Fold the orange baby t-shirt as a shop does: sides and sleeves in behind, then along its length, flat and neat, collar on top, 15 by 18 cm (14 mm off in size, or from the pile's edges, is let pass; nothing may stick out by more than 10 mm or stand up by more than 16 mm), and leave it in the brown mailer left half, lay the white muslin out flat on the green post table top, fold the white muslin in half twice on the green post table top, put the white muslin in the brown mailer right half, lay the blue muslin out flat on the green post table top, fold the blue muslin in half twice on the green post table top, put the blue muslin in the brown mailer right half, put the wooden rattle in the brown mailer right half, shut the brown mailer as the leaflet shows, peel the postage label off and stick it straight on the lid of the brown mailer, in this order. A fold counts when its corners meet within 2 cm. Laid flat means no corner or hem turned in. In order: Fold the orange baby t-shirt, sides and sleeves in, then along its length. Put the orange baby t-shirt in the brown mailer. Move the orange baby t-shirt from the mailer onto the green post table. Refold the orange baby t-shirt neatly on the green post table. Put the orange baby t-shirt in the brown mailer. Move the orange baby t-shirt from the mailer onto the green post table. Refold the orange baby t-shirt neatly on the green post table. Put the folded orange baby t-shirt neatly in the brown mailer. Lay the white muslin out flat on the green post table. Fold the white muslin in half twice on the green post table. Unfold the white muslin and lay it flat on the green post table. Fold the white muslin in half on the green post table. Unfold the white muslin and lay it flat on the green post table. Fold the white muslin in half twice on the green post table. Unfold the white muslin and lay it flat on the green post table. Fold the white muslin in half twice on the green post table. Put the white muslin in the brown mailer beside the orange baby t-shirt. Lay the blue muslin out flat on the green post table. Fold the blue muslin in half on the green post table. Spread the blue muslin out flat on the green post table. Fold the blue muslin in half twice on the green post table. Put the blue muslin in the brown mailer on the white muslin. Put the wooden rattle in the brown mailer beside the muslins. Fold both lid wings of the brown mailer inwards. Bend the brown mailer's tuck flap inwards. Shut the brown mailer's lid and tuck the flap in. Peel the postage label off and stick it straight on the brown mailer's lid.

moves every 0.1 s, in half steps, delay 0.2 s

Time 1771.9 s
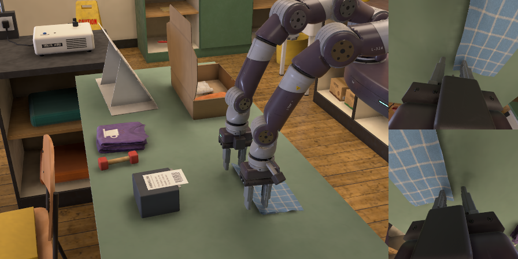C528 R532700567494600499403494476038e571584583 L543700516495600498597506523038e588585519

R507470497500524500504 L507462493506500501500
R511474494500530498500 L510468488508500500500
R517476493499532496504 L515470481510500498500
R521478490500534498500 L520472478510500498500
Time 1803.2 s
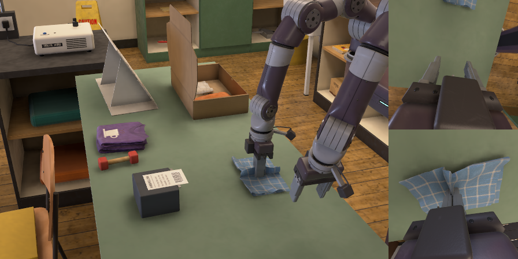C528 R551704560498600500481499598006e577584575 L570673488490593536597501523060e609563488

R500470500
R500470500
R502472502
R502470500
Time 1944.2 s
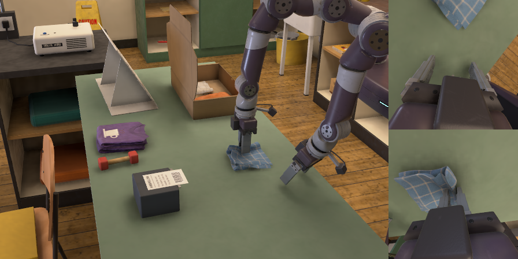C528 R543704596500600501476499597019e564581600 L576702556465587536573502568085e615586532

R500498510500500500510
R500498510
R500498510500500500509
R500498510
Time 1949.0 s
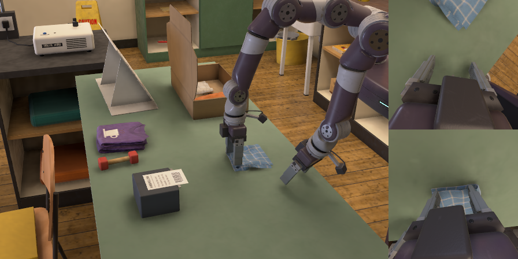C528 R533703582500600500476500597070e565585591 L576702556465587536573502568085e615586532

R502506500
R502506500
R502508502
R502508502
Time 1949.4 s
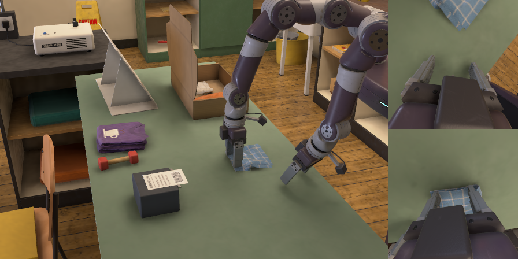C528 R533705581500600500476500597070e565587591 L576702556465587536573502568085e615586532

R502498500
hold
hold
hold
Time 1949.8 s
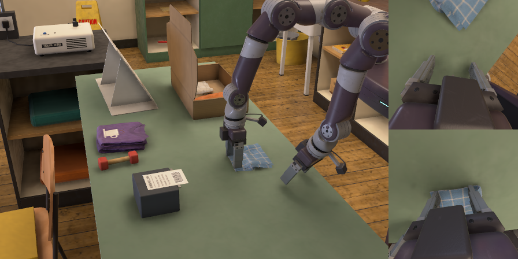C528 R533706581500600500476500597070e565587591 L576702556465586536573502568085e615586532

hold
hold
R502492502
R502484502
R502476500
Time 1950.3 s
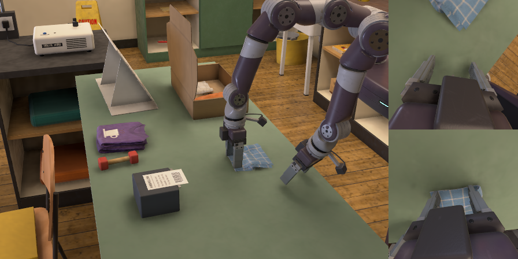C528 R533706581500600500476500597070e565586591 L576702556465587536573502568085e615586532

R502470500500500502497
R504468501
R507468505500500500497
R510470512
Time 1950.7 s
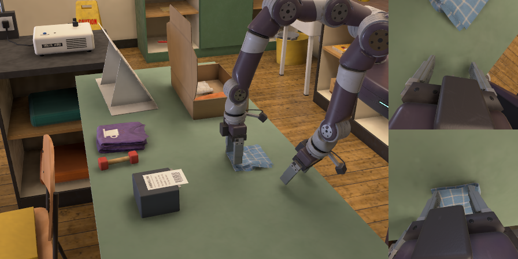C528 R533700582499600500476500597067e566581591 L576702556465587536573502568085e615586532

R516470519500500498496
R519472525
R522478528502500500497
R520486529
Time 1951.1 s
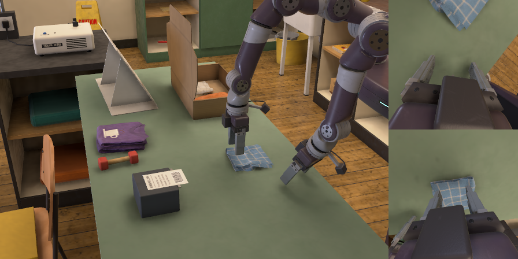C528 R536694585499600500476500597060e568574594 L576702556465587536573502568085e615586532

R520492529500500500495
R520498529
R520500531500500500497
R518502529
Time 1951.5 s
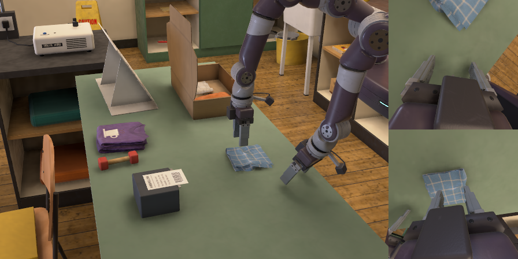C528 R540691592499600500476500597052e569570598 L576702556465587536573502568085e615586532

R515502526
R514502520
R511500514
hold
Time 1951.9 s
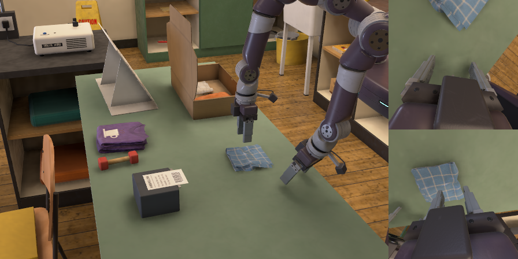C528 R543692598499600500476500597049e568570602 L576702556465587536573502568085e615586532

R504498501
hold
R502498500
hold
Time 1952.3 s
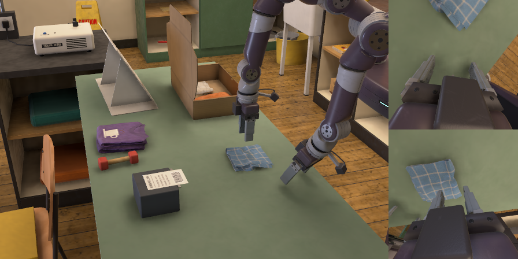C528 R544692599499600500476500597049e569570603 L576702556465587536573502568085e615586532

R502504500
R500510500
R500514498
R498516498498500500500
R498520498498500498500
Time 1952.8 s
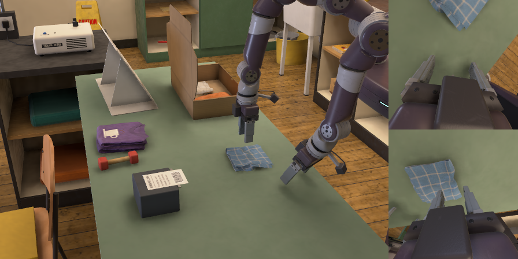C528 R544695599499600500476500597049e568572602 L576702556465587536573502568085e615586532

R500524498498500498500
R500524498
R500522500498500500500
R502522500
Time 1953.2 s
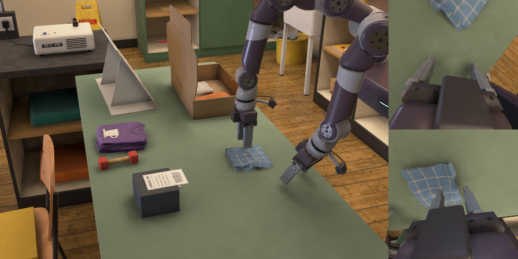C528 R543700599500600499476502597049e566577603 L576702556465587536573502569085e615586532

R502518500
R502514500
R502510500
hold
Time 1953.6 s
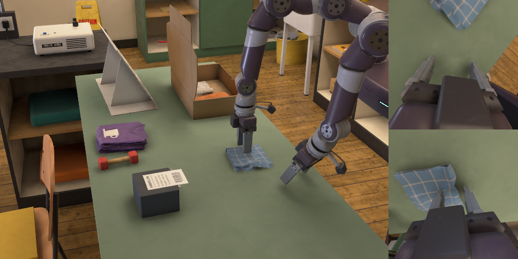C528 R543705599501600498476502597049e564581603 L576702556465587536573502569085e615586532

R502500500
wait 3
R502500498
R502502498
R502504500
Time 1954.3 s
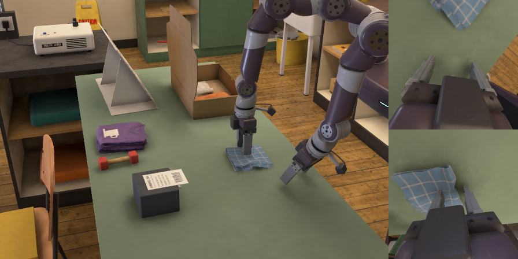C528 R543706599500600498476502597049e564582603 L576702556465587536573502568085e615586532

R502504500
hold
R502502500500500500493
R504502497
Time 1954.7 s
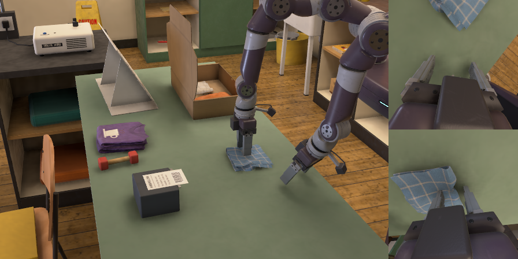C528 R543706599500600498476502597049e564583603 L576702556465587536573502568085e615586532

R503502495500500502496
R503502493
R505502493502500500494
hold
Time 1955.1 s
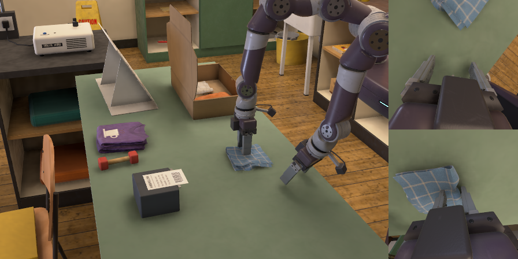C528 R543706598500600497476503597037e564582602 L576702556465587536573502568085e615586532

R505502495500500500495
R505502493
R505502493500500500495
R505502493
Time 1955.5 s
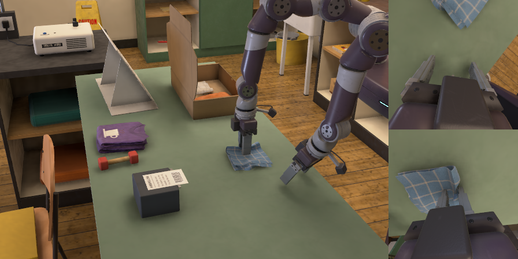C528 R543706597500600498476502597026e564582601 L576702556465587536573502568085e615586532

R503502495500500500495
R503502495
R505502493500500500495
R505502493
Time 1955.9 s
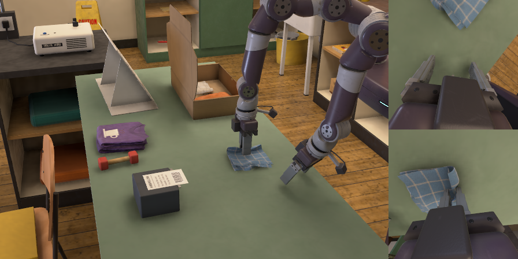C528 R544706596500600497476502597017e564582600 L576702556465587536573502568085e615586532

R505502493502500500495
R505502493
R505502495
hold
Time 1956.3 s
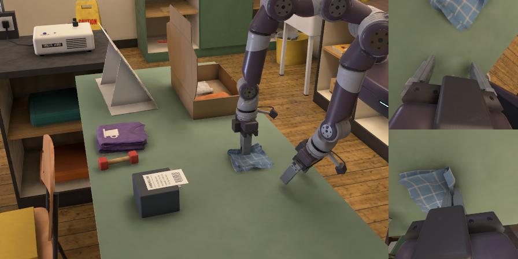C528 R544706594500600498476502597007e565582599 L576702556465587536573502568085e615586532

R504502497
hold
hold
R504500499502500500500
R506498497504500501500
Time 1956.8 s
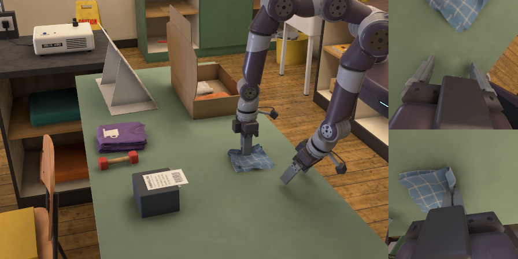C528 R544706594500600498476502597007e565582599 L576702556465587536573502568085e615586532

R506498497504500501495
hold
R502500500
hold
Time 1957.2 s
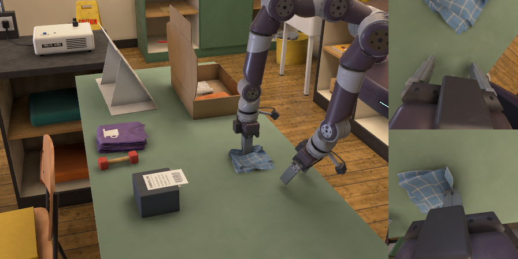C528 R545706593499600500476499597003e565582597 L576702556465587536573502569085e615586532

hold
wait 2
R502496500
R502492500
R502488498
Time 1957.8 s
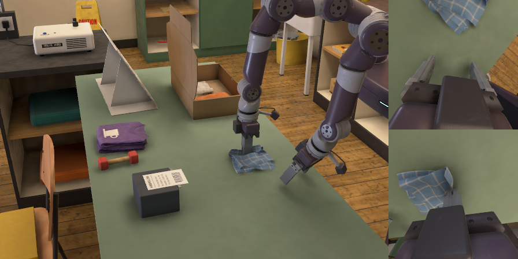C528 R545706593499600500476499597003e565582597 L576702556465587536573502568085e615586532

R501486496
R501484496
R501484496
R503484495
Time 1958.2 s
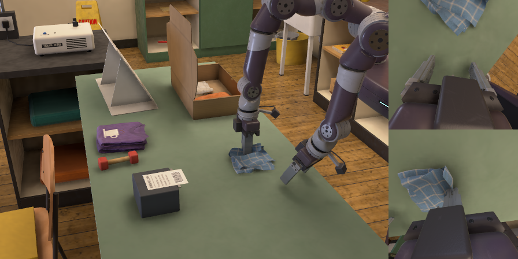C528 R545704593499600501476499597003e566579597 L576702556465587536573502568085e615586532

R505484493
R504484491
R502484491
R503484493
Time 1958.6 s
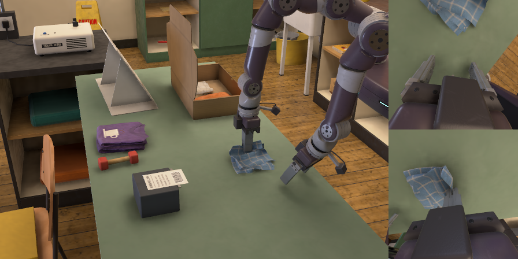C528 R545700592499600501476499597003e567576596 L576702556465587536573502568085e615586532

R505486493
R505490493
R503492495
hold
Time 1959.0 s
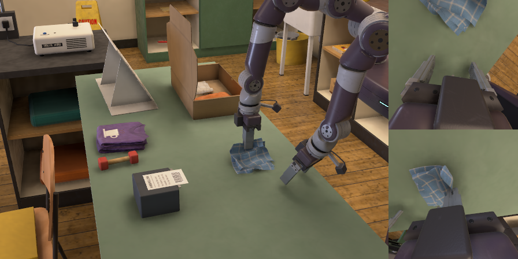C528 R545697590499600501476499597003e568574595 L576702556465587536573502568085e615586532

hold
hold
R502494498
R503492495
R504488491
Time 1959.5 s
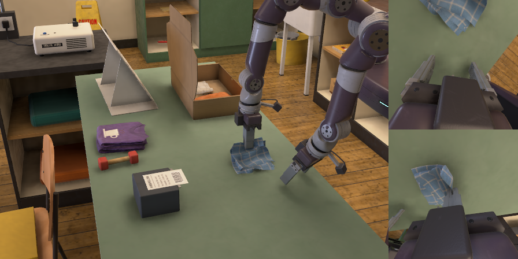C528 R545697590499600500476499597003e568573595 L576702556465587536573502568085e615586532

R506486489
R506484487
R506484487
R505484485
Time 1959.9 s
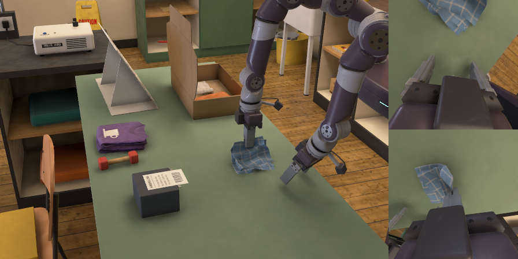C528 R546694588499600501476499597003e570571593 L576702556465587536573502568085e615586532

R503482485
R505482485
R505484485
R506484487
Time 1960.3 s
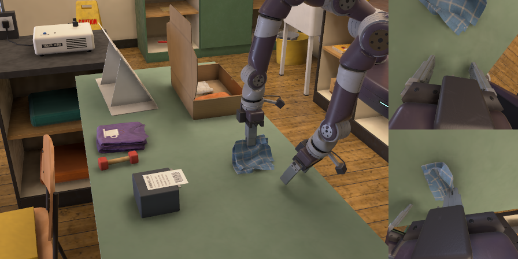C528 R547691584499600501476499597003e572568591 L576702556465587536573502568085e615586532

R506484487
R506484487
R506486487
R504488489
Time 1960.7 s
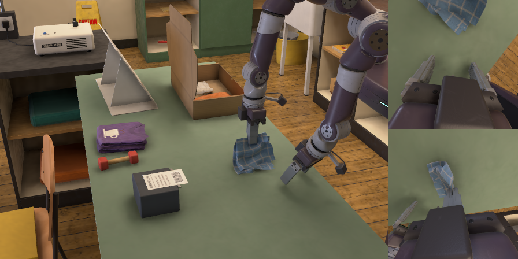C528 R547688581499600501476499597003e574566590 L576702556465587536573502568085e615586532

R503492493
hold
hold
R502498500
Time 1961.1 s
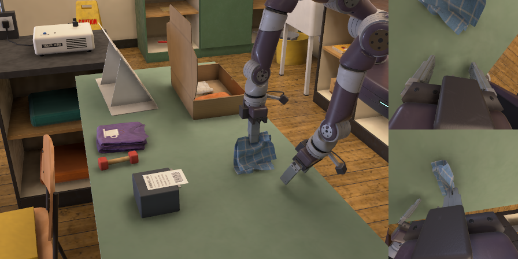C528 R548686579500600500476499597003e575565589 L576702556465587536573502568085e615586532

hold
R502496500 L502498500
R502492498 L503492493500502500500
R503488495 L501484486498506498500
R504484491 L502476479498508498500
R506478489 L501472475498510498500
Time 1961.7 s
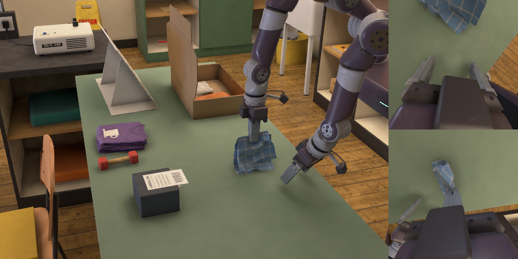C528 R548684579499600500476499597003e575564588 L576701555466587536574502567085e614584530

R506474487 L501470471498512498500
R506474489e507492497 L500466467498512498500e495468472
R506472491e514480499 L500464467497514496500e499466474
R507470493e514480499 L500464467497514496500e499466476
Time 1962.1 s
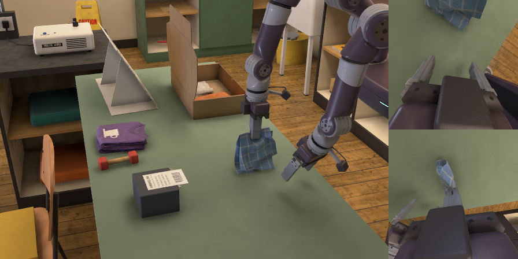C528 R549679576499600500476499597003e578560588 L576694548470588537580502560085e613577525

R506466497e515478503 L500464467495514497500e498468476
R506466501e516476507 L496464468496514499497e496468478
R507464505 L494464467496514499500
R507460507 L494464467495514497500
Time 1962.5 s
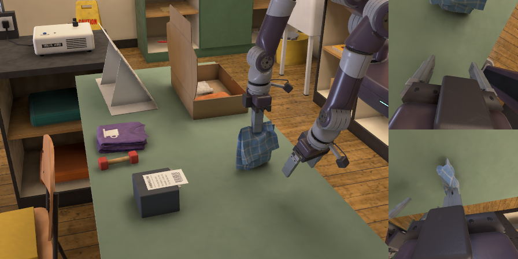C528 R550673575499600500476500597003e582554588 L575686541475589537586502551082e613570520

R509458506 L494464467497514496500
R509458506 L492462469498516498497
R510458508 L493462473498516498500
R510458510 L491464475498514498496
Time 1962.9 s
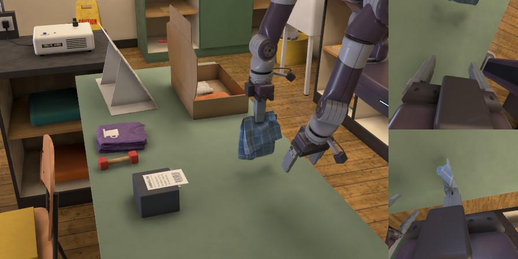C528 R551664576499600500476500597003e587548591 L574678533481591538591502541079e611562515

R510454510 L492464477498514498500
R512454510 L492462479498514498497
R510456510 L494466481500514498500
R510460510 L495470485500512500500
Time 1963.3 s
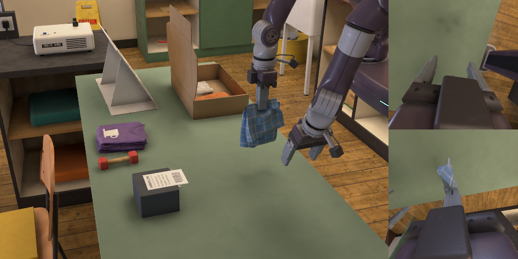C528 R553654579499600500476500597003e593541594 L572670528486592538595502531072e611555511

R508466509 L496476489500510500500
R505476507 L496480491500508500500
R505488505
L500496500500500500497
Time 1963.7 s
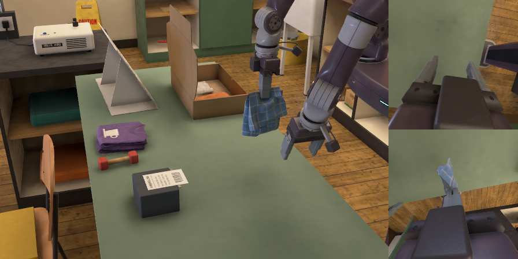C528 R555647580499600500476500597003e598537597 L571664524490592539597501523072e611552510

R502498500 L502498502500500500497
hold
hold
hold
hold
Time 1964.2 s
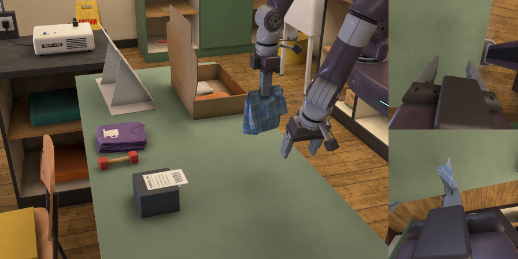C528 R555646580500600500476499597003e598537597 L571664524490592539597501523069e611552510

hold
B500498500
B500493500
B500485500
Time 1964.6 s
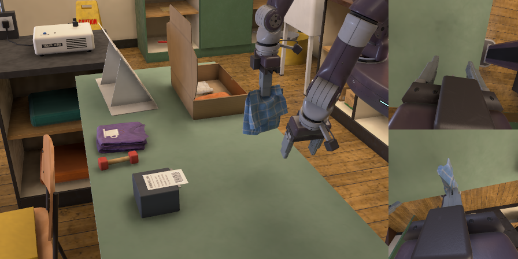C528 R555646581499600501476499597003e598537597 L571664524490592539597501523069e611552510

B500477500
L500498508 B500470500
B500464500
R501498504 B500458500
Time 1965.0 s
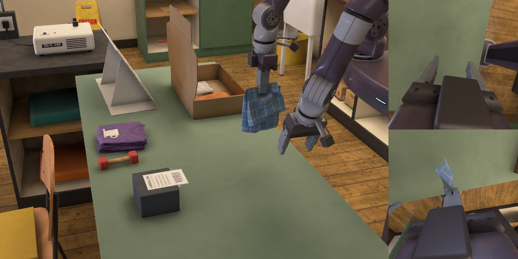C528 R553646590499600501476499597003e595537606 L568664534490592539597501523069e609552519

B500452500
B500447500
B500442500
B500438500
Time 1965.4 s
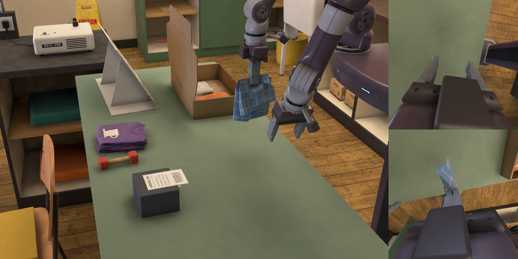C528 R548646610499600501476499597003e591537627 L563664554490591539597501523069e604552539

B500435500
B500432500
B500430500
B500430500
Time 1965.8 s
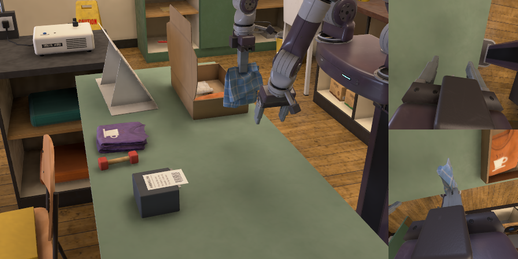C528 R541646638499600501476499597003e584537655 L557664582490592539597501523069e597552567

B500430500
B500431500
B500432500
B500434500
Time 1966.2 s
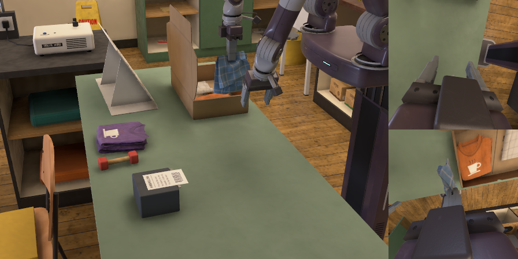C528 R533646669500600500476500597003e576537685 L549664613490592539597501523069e590552598

B500437500
B500442500
B500446500
B500451500
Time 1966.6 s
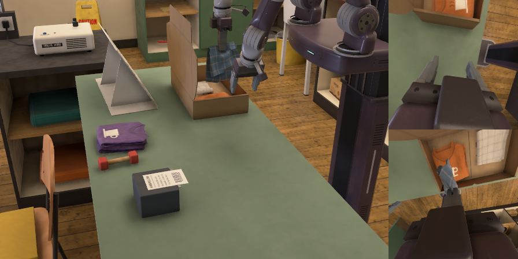C528 R527646696500600500476500597003e570537712 L542664640490592539597501523069e583552625

B500457500
B500463500
B500469500
B500476500
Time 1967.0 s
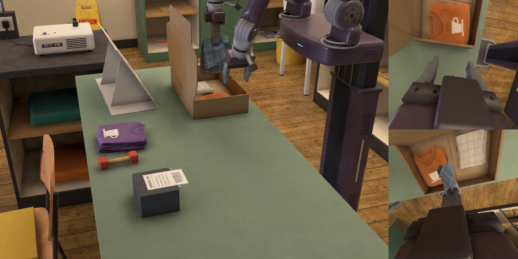C528 R522646716500600500476500597003e565537731 L538664659490592539597501523069e579552644

B500484500
B500491500
hold
hold
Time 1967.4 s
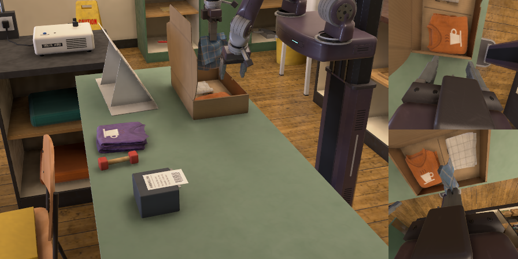C528 R520646723500600500476500597003e563537739 L536664667490592539597501523069e577552652

hold
hold
hold
hold
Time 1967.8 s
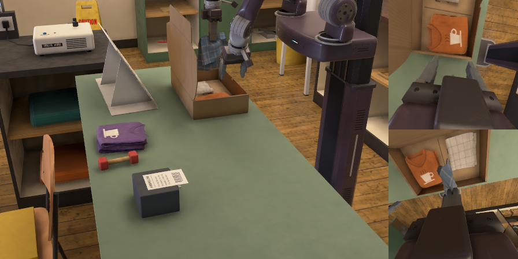C528 R520646723499600501476499597003e563537739 L536664666490592539597501523069e577552652

hold
hold
hold
hold
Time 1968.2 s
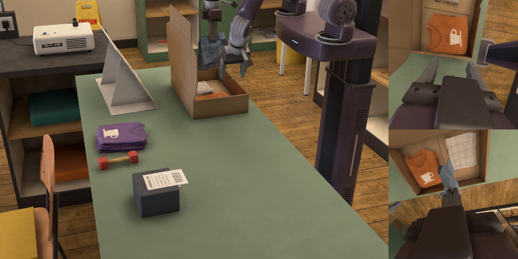C528 R520646723500600500476499597003e563537739 L536664667490592539597501523069e577552652

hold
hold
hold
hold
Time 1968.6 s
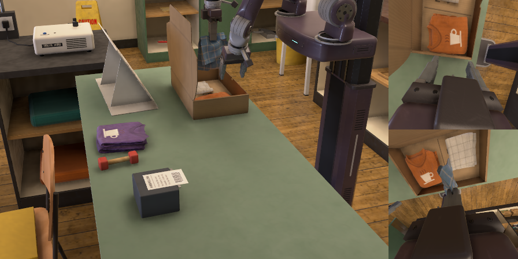C528 R520646723499600500476499597003e563537739 L536664667490592539597501523069e577552652

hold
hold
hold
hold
